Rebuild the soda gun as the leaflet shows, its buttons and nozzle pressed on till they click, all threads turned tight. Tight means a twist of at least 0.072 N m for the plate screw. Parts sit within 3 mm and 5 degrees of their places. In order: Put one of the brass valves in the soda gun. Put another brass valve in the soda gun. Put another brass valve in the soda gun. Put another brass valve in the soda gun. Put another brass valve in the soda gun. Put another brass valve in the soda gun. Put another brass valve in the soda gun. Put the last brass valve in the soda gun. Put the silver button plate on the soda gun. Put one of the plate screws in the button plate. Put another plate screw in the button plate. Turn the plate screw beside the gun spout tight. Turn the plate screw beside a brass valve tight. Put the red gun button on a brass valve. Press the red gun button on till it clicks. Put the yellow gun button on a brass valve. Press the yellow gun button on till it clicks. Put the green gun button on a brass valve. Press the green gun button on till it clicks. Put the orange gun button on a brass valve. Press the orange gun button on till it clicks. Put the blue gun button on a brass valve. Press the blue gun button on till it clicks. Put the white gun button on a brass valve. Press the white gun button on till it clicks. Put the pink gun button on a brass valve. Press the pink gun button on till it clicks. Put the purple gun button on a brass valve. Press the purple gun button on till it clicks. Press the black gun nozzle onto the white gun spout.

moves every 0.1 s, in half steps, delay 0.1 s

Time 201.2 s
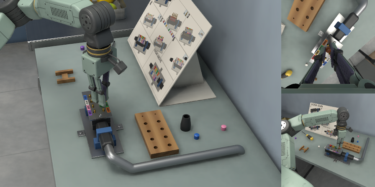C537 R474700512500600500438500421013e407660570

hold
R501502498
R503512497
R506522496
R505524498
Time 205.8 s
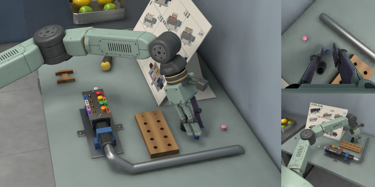C537 R540719503538588473443500418028e435683554

hold
R500510500
R502518501
R502522501
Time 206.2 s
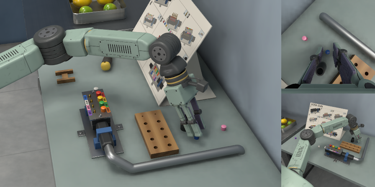C537 R540720503538588473443500418028e435683554

R502516501
R502512501
hold
R500504500
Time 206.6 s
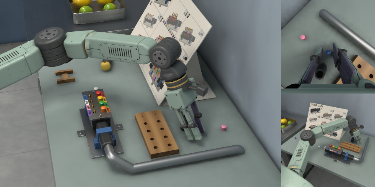C537 R541723503539588473443500418028e435685554

hold
R500500500500500500472
R500500500
hold
hold
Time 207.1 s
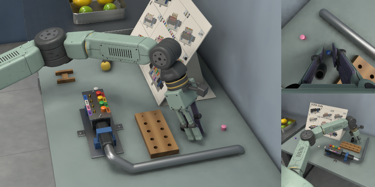C537 R541723503539588473442500418020e435685554

hold
hold
hold
hold
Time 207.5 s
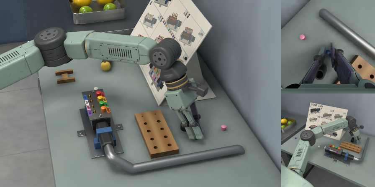C537 R541723503539588473442500418014e435685554

R497486501
R495462502
R484438506
R464424512500496500500
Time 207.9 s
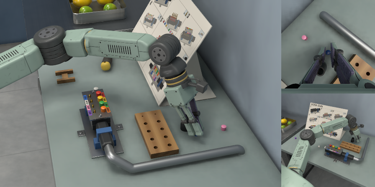C537 R540719503539588473442500418014e435684554

R441426519500492500500
R421440528500490500500
R406458532499490502500
R397472533499490502500
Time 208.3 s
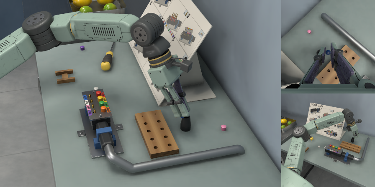C537 R527705507541588475447501415014e427676561

R395480534499490502500
R394484536501490503500
R396484536500490504500
R395484534498490504500
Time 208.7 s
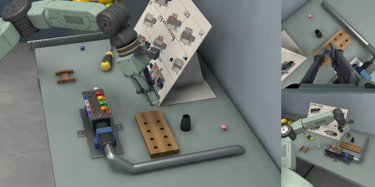C537 R506701514542588479453501412014e410672574

R395484534499490502500e410500543
R397484535499492502500
R396486536499492502500
R397488535499490502500
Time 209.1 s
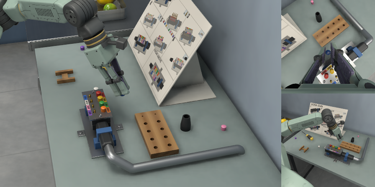C537 R485697521544588481460500409014e391671583

R403494531499490502500
R413502529
R433512522499496502500
R458522516
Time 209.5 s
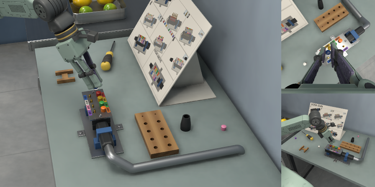C537 R466696527545588483465500406014e372672588

R481522507
hold
hold
hold
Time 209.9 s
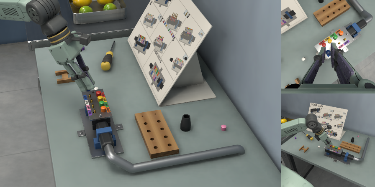C537 R462700529544588484465500406014e366676589

R503512499
R508522497
R508526497
R503520497
R500514500
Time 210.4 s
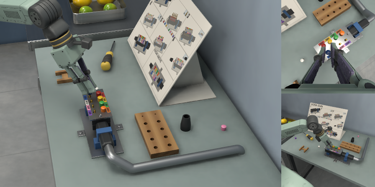C537 R463703528544588484465500406014e367677589

R499510502500500500510
R500506500500500500503
R500500500
R500488500
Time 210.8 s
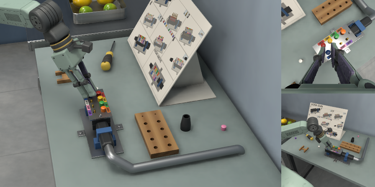C537 R463705528544588484465500406017e366678590

R500480500501500503500
R500482500505500513500
R500488500509500524500
R503494499512500532500
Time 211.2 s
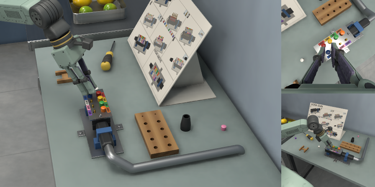C537 R463703528541590485465500406017e368675589

R502498501513500534500
R500502500512500532500
R500502500512500532483
R500506500512500532500
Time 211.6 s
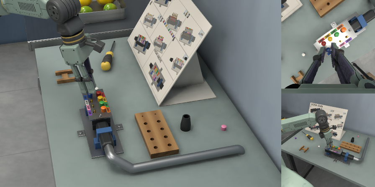C537 R463702528520598492465500406017e380665584

R500510500513500530500
R500510500509500519500
R500510500
R500516500
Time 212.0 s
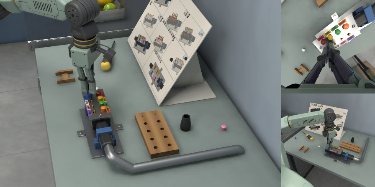C537 R463704528501600500465500406000e389659578

R500522500
R500522500
R500528500
R500528500
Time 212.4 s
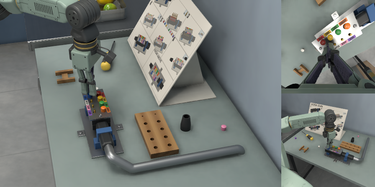C537 R463705528501600500465501406000e390660578

hold
hold
R502510501
R501494503499500502510
R500480509499500502506
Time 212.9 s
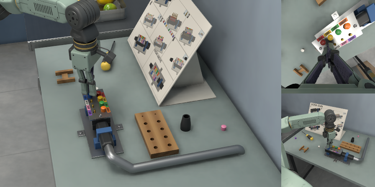C537 R463705528501600500465501406000e390660578

R501472522500500500525
R502480549500504500500
R502496573500506500500
R503514591500508500500
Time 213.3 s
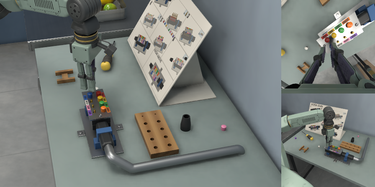C537 R464701533500600500464500407018e388659579

R502524593500508500500
R503536580500508500500
R503542565500506500500
R501552547500506500500
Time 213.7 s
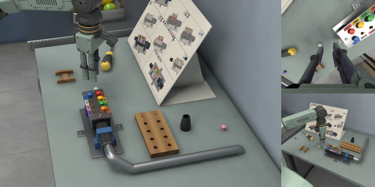C537 R464706551500600499459499409027e382666583

R500556533502506501500
R500552520
R500538509
R499522502501500498500
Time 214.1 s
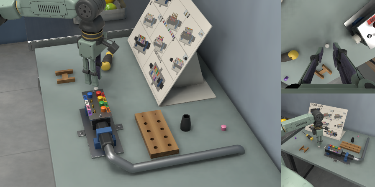C537 R464716559499600500456500410027e380672586

hold
hold
hold
R502510501
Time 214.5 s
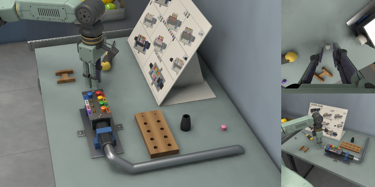C537 R464719559500600500456500410027e380673587

R502520501
R502524501
R502520501
R502512501
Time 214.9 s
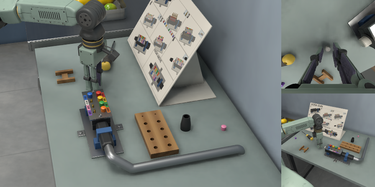C537 R465722559500600500456500410027e380674587

R502508501
hold
hold
R500500500500500500472
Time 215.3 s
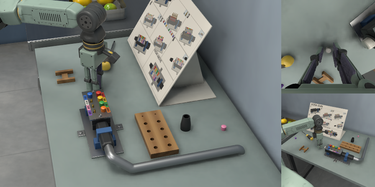C537 R465724559500600500456500410027e380675587

hold
hold
hold
hold
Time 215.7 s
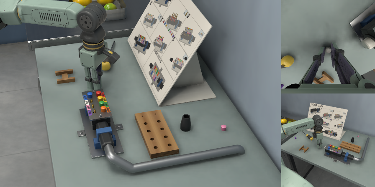C537 R465724559500600500456500410014e380675587

hold
hold
hold
R498494499
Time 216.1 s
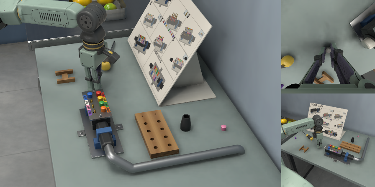C537 R465724559500600500456500410013e380675587

R499474497
R500450491
R501432478500502500500
R500430461500504500500
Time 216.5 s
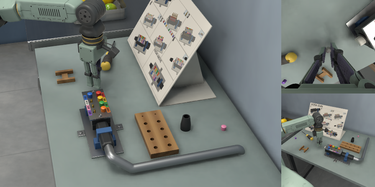C537 R465717558500600500456500410013e380673587

R498434440500506500500
R498442422
R498452407499506502500
R499460401499506502500
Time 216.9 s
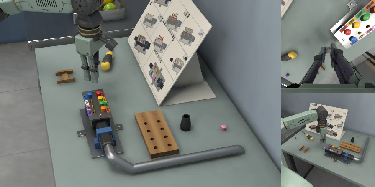C537 R464704545500600501453501412013e384665583

R498472403
R497480413498504499500
R499496438
R499510462
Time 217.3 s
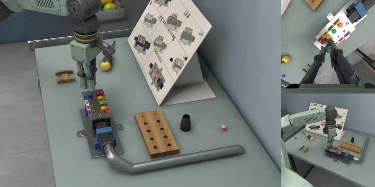C537 R464698526500600500450500414013e392659577

R500512485
hold
R500500500
R500500500
R500502500
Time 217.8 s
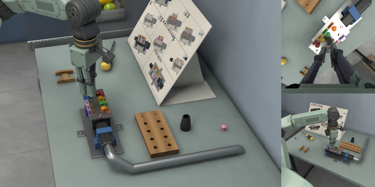C537 R464700523500600500450500414013e394658576

R505512498
R509522495
R508526497
R503520499
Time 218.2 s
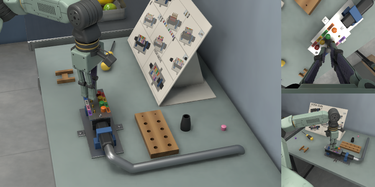C537 R465703522500600500450500414013e395659576

R500514500
R500510500500500500510
R500506500500500500504
R500500500
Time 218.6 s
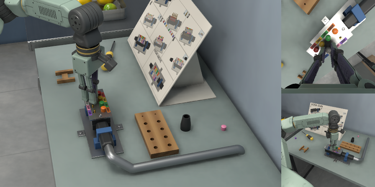C537 R465706522500600500450500414017e395661577

R500492500
R500486500500500500483
hold
R500496500
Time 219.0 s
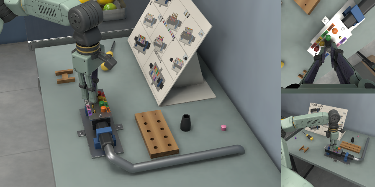C537 R465704522500600500450500414011e395660577

hold
R500502500
R500512500
R500522500
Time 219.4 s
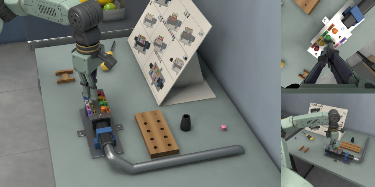C537 R465704522500600500450500414000e395660576

R500524500
R500526500
hold
R500528500
hold
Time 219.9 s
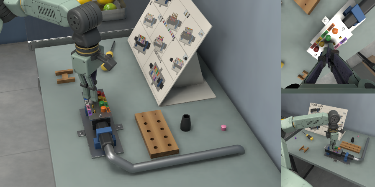C537 R465705522501600500450500414000e395661577

hold
R500510500
R503494499499500502510
R518478499500500500506
R539466496499498497528
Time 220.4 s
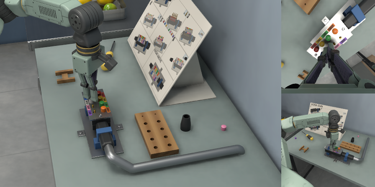C537 R466705522500600500450500414003e395660577

R570474490495494491500
R600488488491488485500e559522481
R615500488491486481500e569542483
R619508488490484478500e566538479
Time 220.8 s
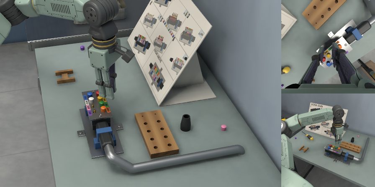C537 R482700520507600496455500411026e403660573

R618510487490484478500
R620508486491482476500
R620510486493484477500
R618510487494484475500
